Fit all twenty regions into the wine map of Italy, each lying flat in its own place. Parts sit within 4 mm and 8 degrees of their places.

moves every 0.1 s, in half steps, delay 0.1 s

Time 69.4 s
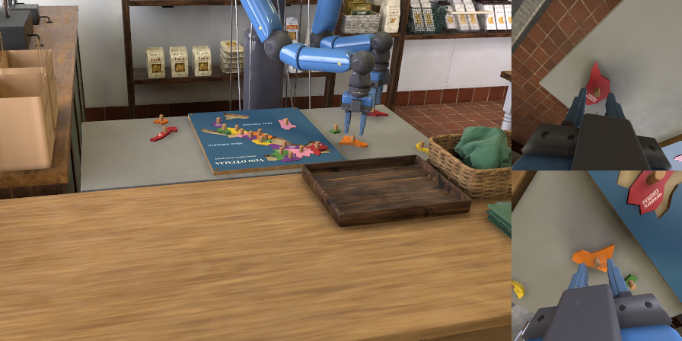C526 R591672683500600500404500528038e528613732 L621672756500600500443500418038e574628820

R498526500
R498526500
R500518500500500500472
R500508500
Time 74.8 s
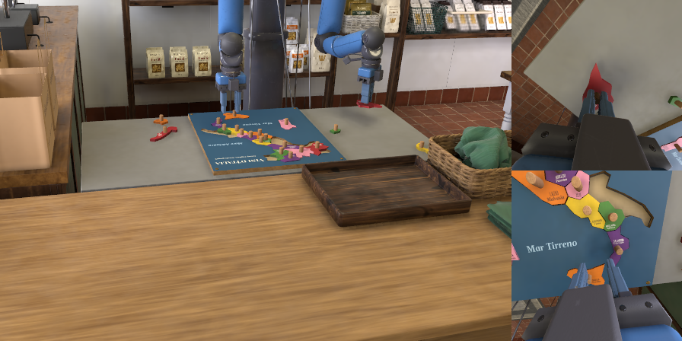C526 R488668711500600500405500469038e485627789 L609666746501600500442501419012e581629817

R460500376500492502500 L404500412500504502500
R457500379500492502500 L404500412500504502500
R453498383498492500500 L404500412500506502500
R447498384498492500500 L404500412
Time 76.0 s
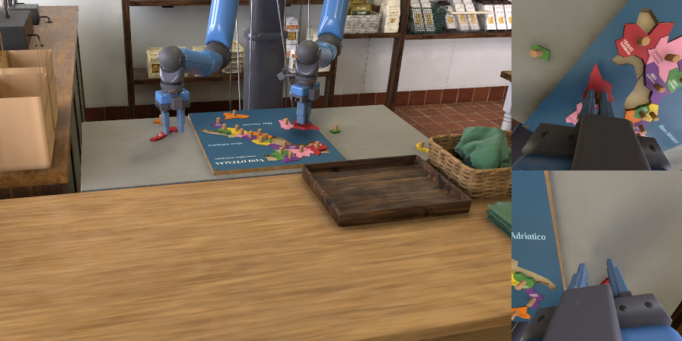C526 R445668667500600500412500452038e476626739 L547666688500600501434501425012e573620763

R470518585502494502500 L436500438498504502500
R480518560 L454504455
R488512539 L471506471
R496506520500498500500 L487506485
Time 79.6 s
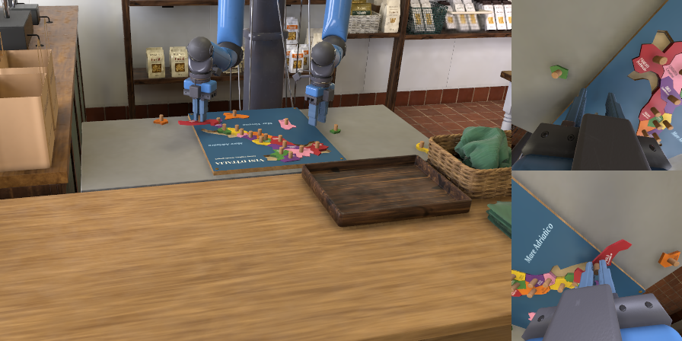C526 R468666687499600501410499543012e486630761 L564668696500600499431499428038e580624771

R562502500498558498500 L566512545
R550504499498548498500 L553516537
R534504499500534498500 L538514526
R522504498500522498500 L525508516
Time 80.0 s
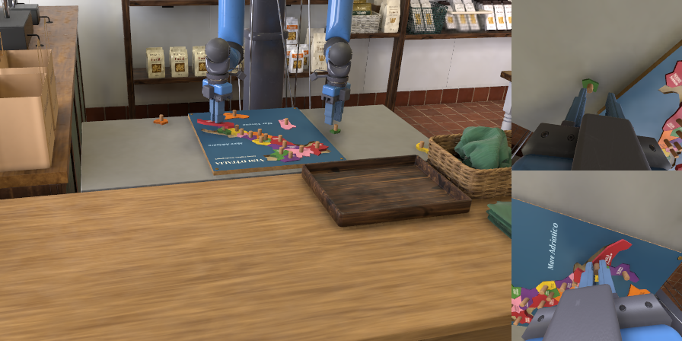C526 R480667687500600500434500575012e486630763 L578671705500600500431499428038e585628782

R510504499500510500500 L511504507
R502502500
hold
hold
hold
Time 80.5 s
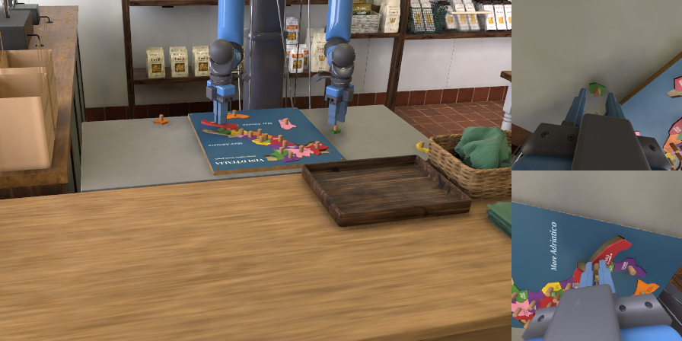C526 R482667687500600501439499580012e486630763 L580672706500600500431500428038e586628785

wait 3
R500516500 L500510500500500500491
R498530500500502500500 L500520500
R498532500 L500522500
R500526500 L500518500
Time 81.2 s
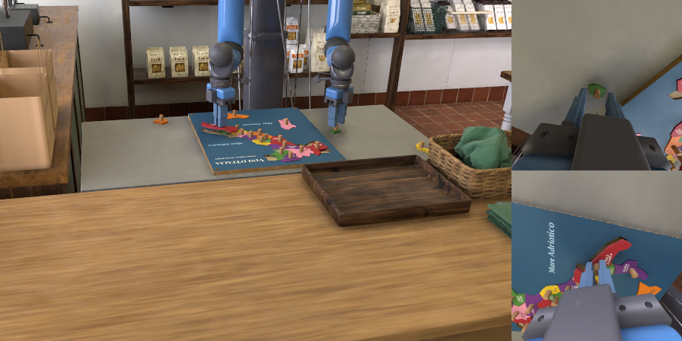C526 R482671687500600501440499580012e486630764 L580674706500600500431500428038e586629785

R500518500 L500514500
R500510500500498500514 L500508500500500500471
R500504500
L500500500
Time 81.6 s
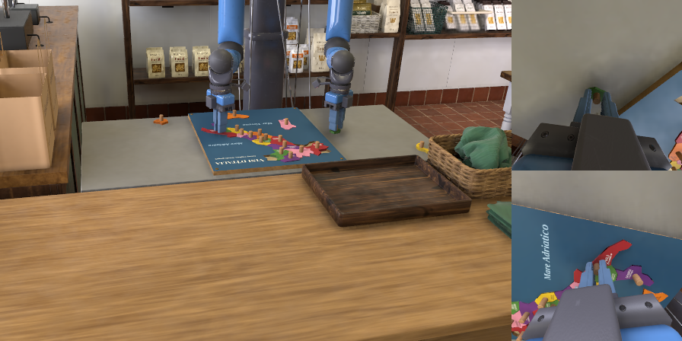C526 R482675687500600501440499580012e486630765 L580677706500600500431500428015e586629785

hold
hold
hold
R502496500 L500498500
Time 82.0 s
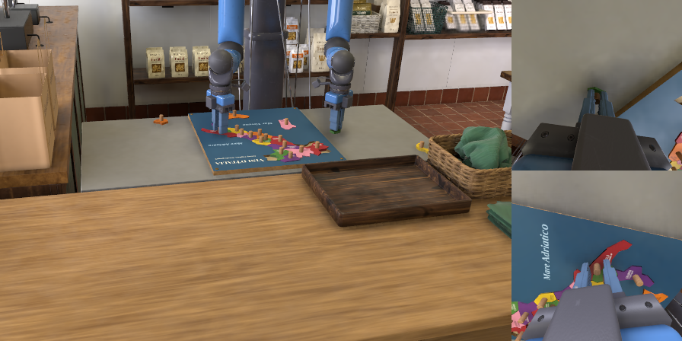C526 R482675687500600501439499580026e486630765 L580677706500600500431500428011e586629785

R502480500 L500486500
R498466502 L500470498
R490466503 L497462492
R478476504500500500512 L494460483500502500500
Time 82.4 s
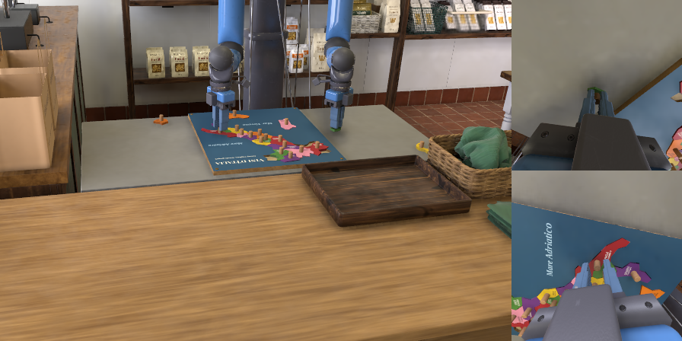C526 R482671687500600501439499580026e486630764 L580674706500600500431500428011e586628785

R457488508 L489464467500506500500
R438496514 L485474448500508500500
R415500526 L477486427502512500500
R398500536 L472494413500514500500
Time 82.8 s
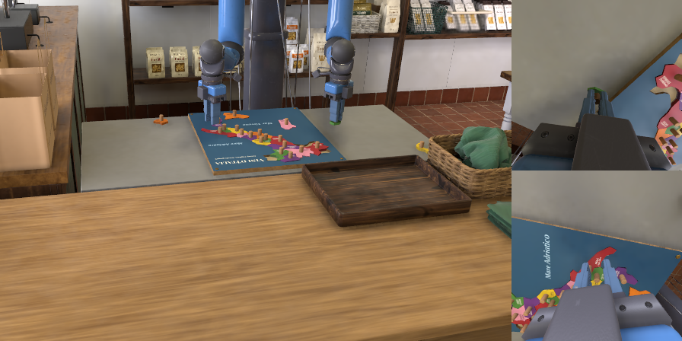C526 R473668689500600500439500580026e486630764 L578667699500600500428500430011e585626776

R395500546 L471498407498514500500
R396500554 L471500407498514500500
R399500563 L473498407498514500500
R405502565 L473498409498516500500
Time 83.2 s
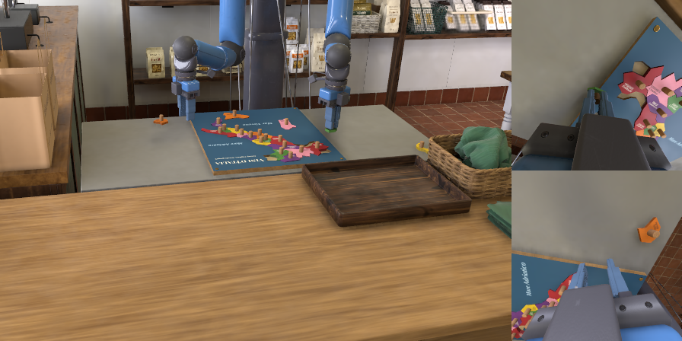C526 R451668698501600500439500580038e487630766 L572666679500600501421501438011e581618757

R420510561 L475500421498514502500
R437518552 L480502436498510502500
R456516538 L486504454498506500500
R473510526 L493504471500504500500
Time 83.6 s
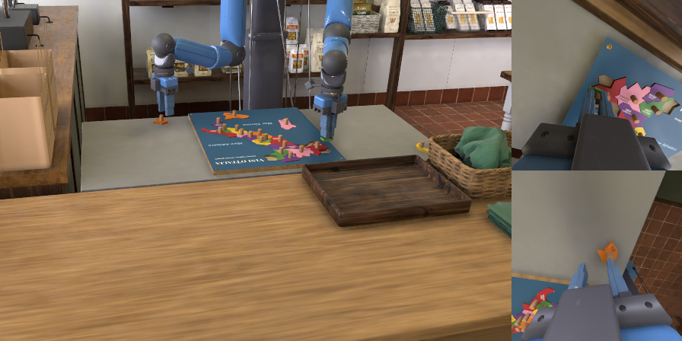C526 R433670711501600500439500580038e488630765 L566667662500600500415500447011e578606741

R487504513 L497504486
hold
hold
hold
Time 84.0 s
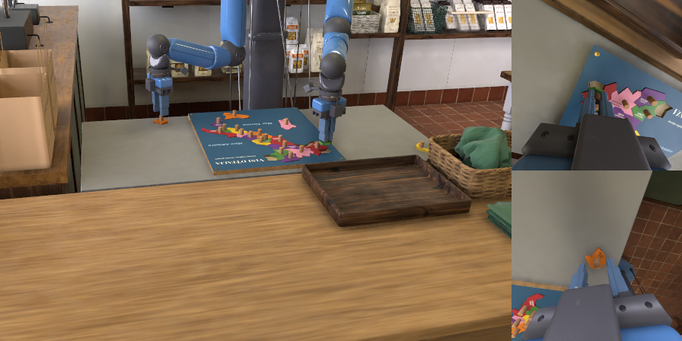C526 R429672714500600500439500580038e488630765 L565667658500600500415500448011e577601736

hold
R500512500500500500491 L500516500
R502524502 L502530500
R502524502 L502532500
R500516500 L500526500
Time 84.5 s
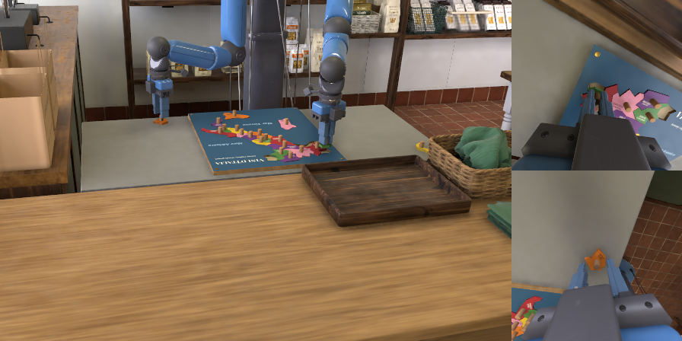C526 R430674714500600501439499580038e489630766 L565671658500600501415500448011e577600736

R500512500 L500518500
R500508500500500500471 L498510500498502500514
hold
L500502500500500500500
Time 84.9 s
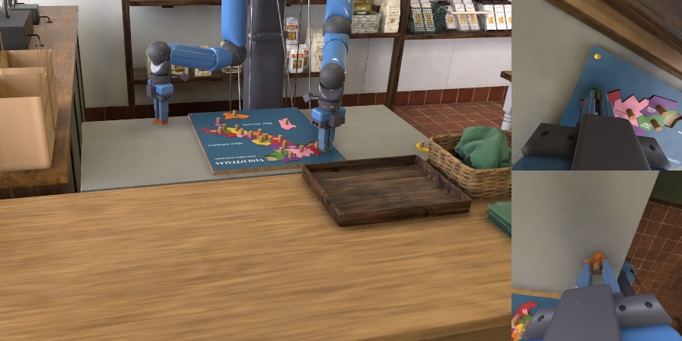C526 R430677714500600501439499580015e489630766 L565675658500600500414500449011e577600735

hold
hold
L500498500
R500498500 L500494502
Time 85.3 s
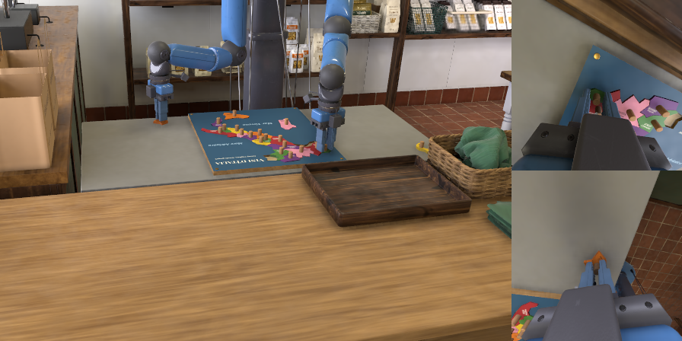C526 R430677714500600501439499580012e489630766 L565676658500600500414500449025e577599735

R500486500 L500480502
R500470500500502500500 L502464500
R509460495 L508466503500502500500
R519460486500504500500 L516478506500504500512
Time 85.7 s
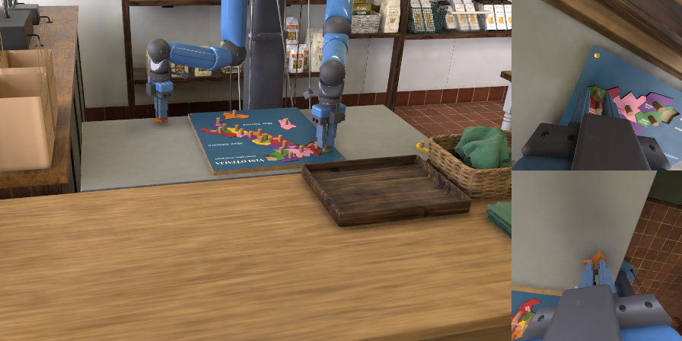C526 R430674714500600501440499580012e489630766 L566671658500600500414500449025e577601736

R537466471500508500500 L531488507500508500500
R554474459500514500500 L547496509500512500500
R574486443500518498500 L563502514500516500500
R591496430500522498500 L577500517500520500500
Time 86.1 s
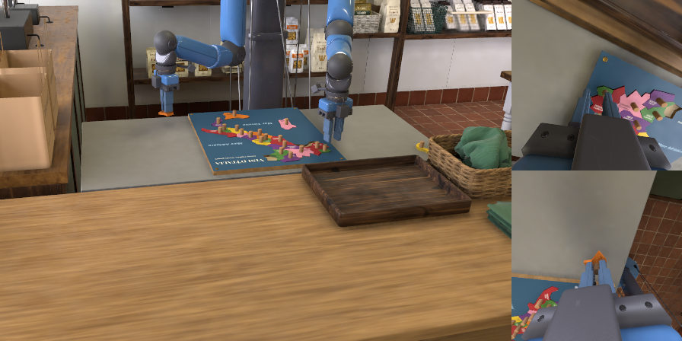C526 R437667708499600501445499584012e488630766 L572668659500600500411500454032e580604739

R598500425498524500500 L585500518502522500500
R600500425498524498500 L585500518502522500500
R600500423498524498500 L585500518500520498500
R598500423498524498500 L583500518500520498500
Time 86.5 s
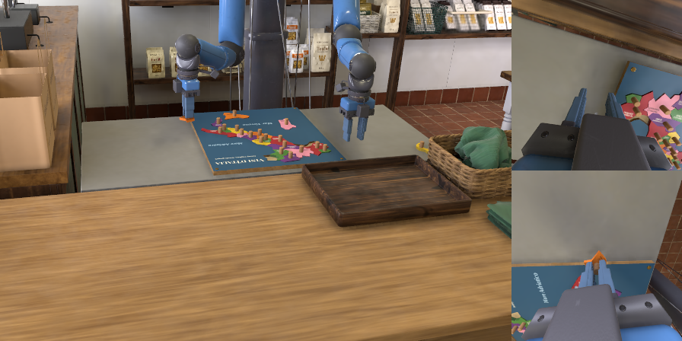C526 R458666693499600501460499592012e486630763 L590668663499600500405499469037e588608743

R598500423498524498500 L582500520500522500500
R598500423498524498500 L585500518500522500500
R600500423498524498500 L585500518500522500500
R600500423500524498500 L583500518500522500500
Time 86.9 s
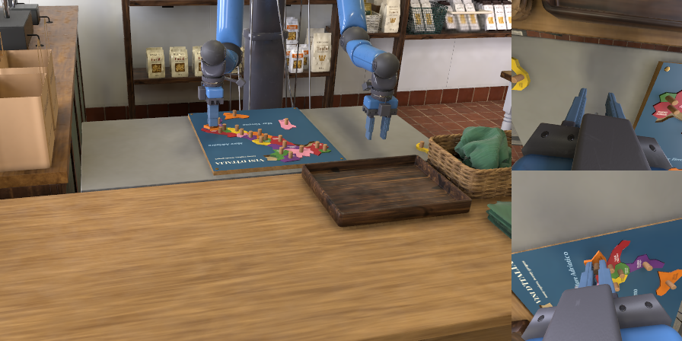C526 R479666676499600501477499597012e485629752 L608668667500600500401500484037e596610746

R600500423500524498500 L583500518500520498500
R598498421498524498500 L583500518500520498500
R598498421498524500500 L583502518500522500500
R596500425498524500500 L583506518500522500500
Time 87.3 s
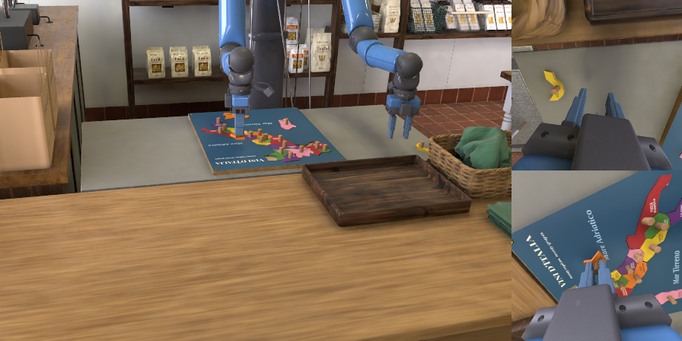C526 R501666659500600501495499600012e490626736 L627668671500600500400500501037e603610748

R585500436498520498500 L573510517500518498500
R569500446498516498500 L559514514500514498500
R548502460498512498500 L539512510500510500500
R529506475500508498500 L524506506500506500500
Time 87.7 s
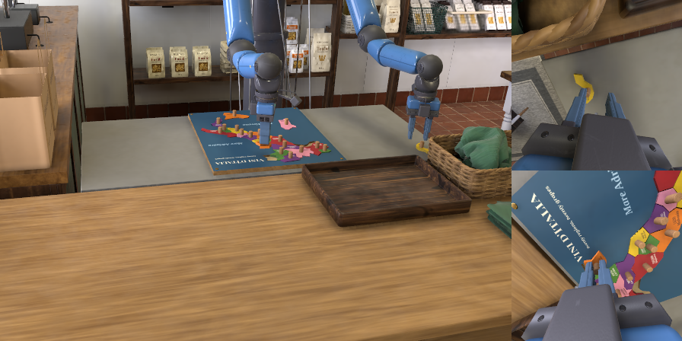C526 R520667645500600501511499599012e498619721 L643671675500600500401500515037e611608748

R513504487 L512500503
hold
R500498500498500500500
hold
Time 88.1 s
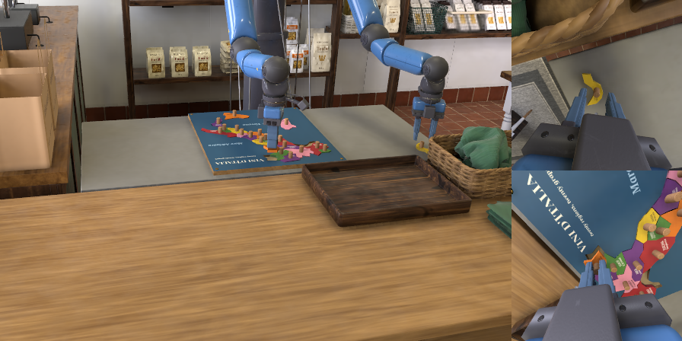C526 R524667642501600501514499599012e500616718 L646672675500600500402500518037e612608748

hold
R500516500 L500512500500500500491
R500532500 L500522502
R498534500 L500522502
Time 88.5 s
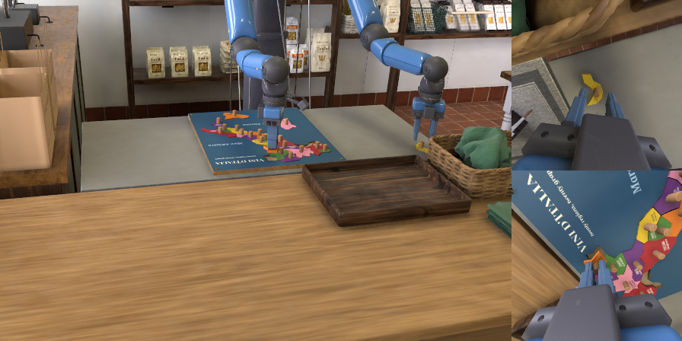C526 R524669642501600500514500599012e500616718 L646673676500600500402500517037e612608748

R498526500 L500518500
R500518500 L500512500
R502510500500500500514 L500506500500500500472
hold
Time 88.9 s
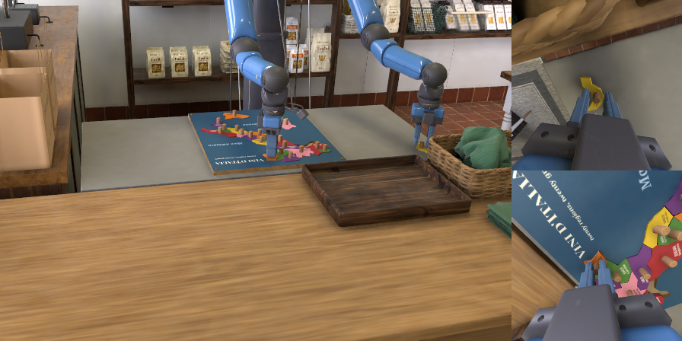C526 R524675642501600500514500599012e500617718 L646677676500600500402500518028e613607747

R500500502 L500500500
hold
R500496500 L500498500
R500480500 L500486500
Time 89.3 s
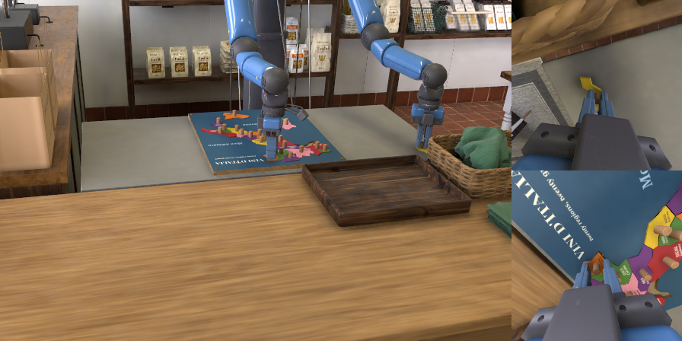C526 R524675642500600501514499599026e500617718 L646677676500600500402500518012e613607747

R498464500 L498472500
R489458505 L488462501500494500500
R477462512500500500531 L476458500500486500500
R456478522 L454464498500474500500
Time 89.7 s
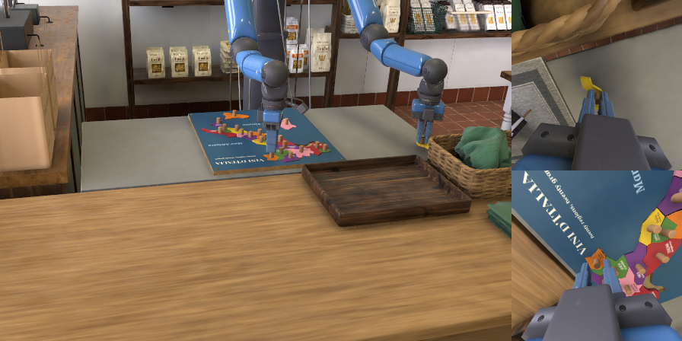C526 R523669642501600500514500599026e500617718 L645672675500600500401500516012e612608748

R433492530 L430474495500462500500
R410500539 L402486493500446500500
R391500548 L382494493500434500500
R382500553 L374498492500428500500
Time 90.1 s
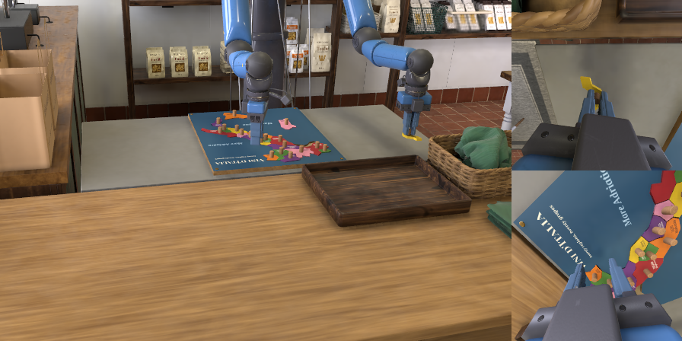C526 R509666648501600500514500599053e494621726 L630666674500600500401500487012e604612750

R380500555 L374500492500426502500
R380502553 L374500490500426502500
R382500553 L374500490500428502500
R382500553 L374500490500428502500
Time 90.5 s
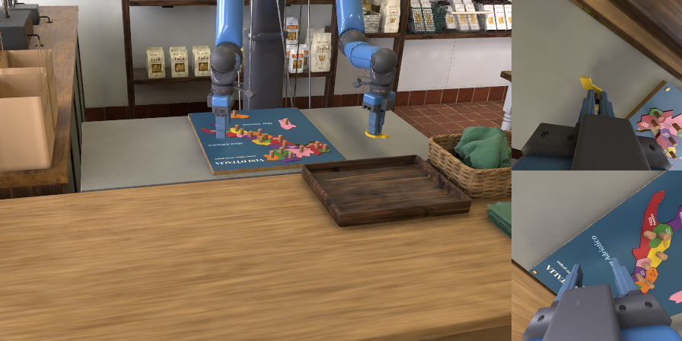C526 R483666660501600500514500599057e485626737 L602666672501600500423500437012e593614751

R380500553 L374500490500426502500
R380502553 L374500490500426500500
R383500551 L376500490500430500500
R397500544 L393498490500438502500
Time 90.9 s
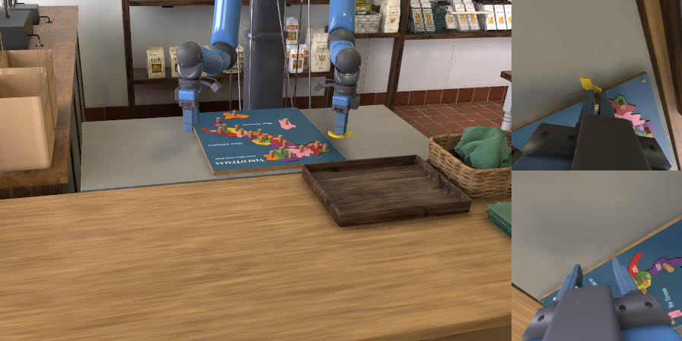C526 R457666671501600500514500599057e480628745 L575666670501600500467501405012e582613749

R416500536 L414500494500448502500
R441500526 L440504494498464502500
R462500516 L462506496498476500500
R483498506 L482504498500488500500
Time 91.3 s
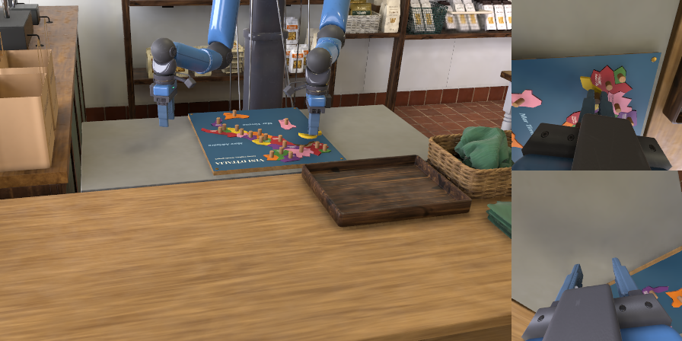C526 R439666680501600500514500599057e476628747 L555667668500600500505500400012e574609746

R496498502
hold
R500500500
L500502502
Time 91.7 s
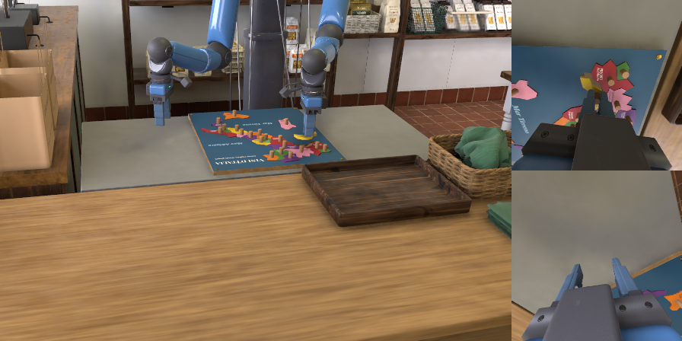C526 R437666681501600501514499599057e476628747 L553667668500600500511500401012e572609745

L500516502
L500530502
L500530500
L500526500
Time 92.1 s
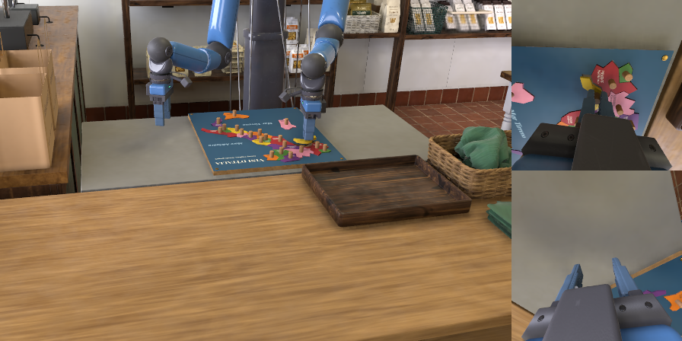C526 R436666681501600501514499599057e476628747 L553672668500600500510500401012e572609745

L500518500
L500510500500498500514
L500504500
hold
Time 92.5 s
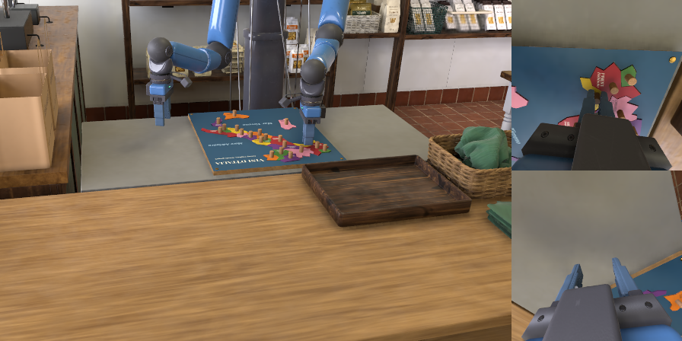C526 R437666680501600501514499599057e476628746 L553675668500600500511500401012e572608745

hold
hold
hold
L500496500
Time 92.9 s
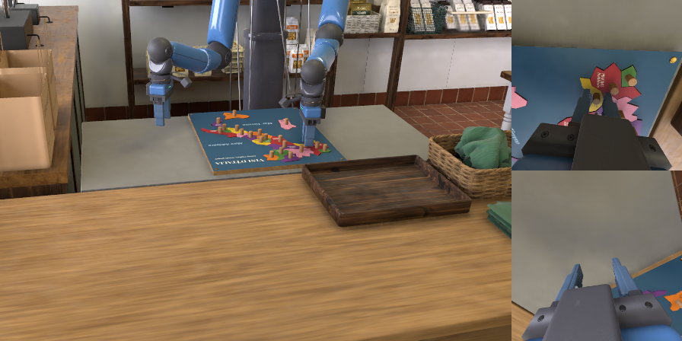C526 R436666680501600501514499599057e476628746 L553675668500600500511500401026e572608745

L500480500
L502462502
L507458509
L518464518500500500531
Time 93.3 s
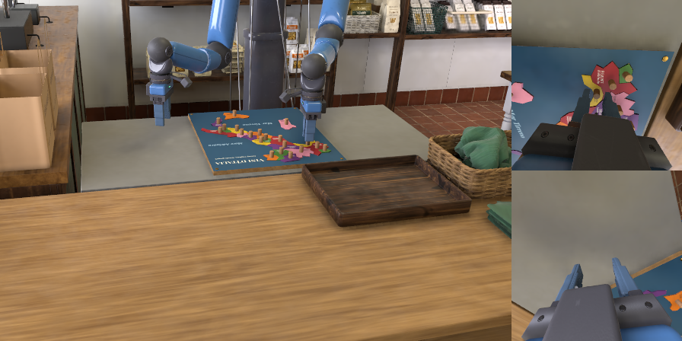C526 R436666680501600501514499599057e476628746 L553670668500600500511500401026e572609745

L535478530
L552492545
L570500563
L587502577
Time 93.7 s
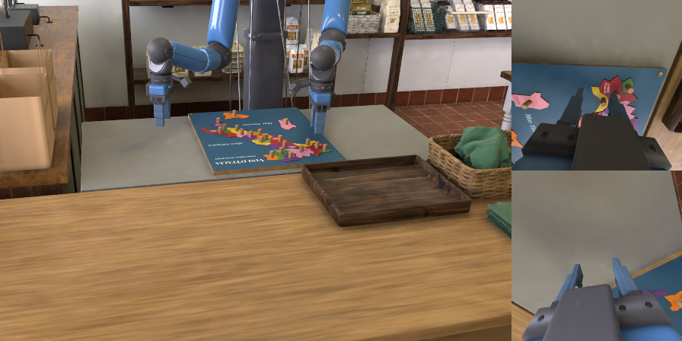C526 R436666680501600501514499599057e476628746 L562666676500600500511500401054e576615752

L592500583
L594500585
L594502585
L594502585
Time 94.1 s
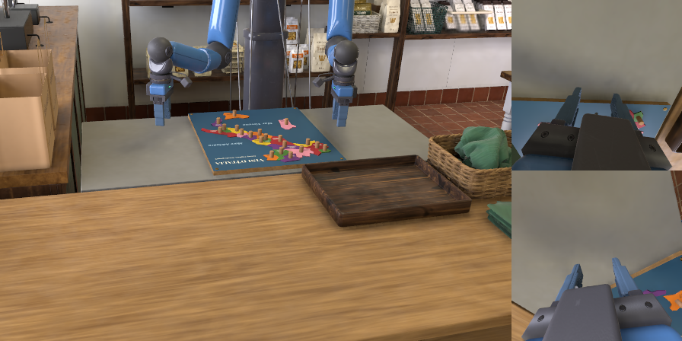C526 R437666681501600501514499599057e476628746 L582666694500600500511500401057e585624770

L594502583
L594500583
L594500583
L592502583
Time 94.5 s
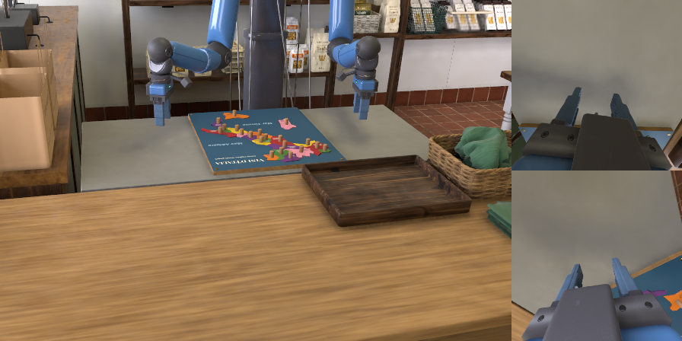C526 R437666680501600501514499599057e476628746 L602666712500600500511500401057e589629787

L579502572
L565500559
L548500541
L532502525
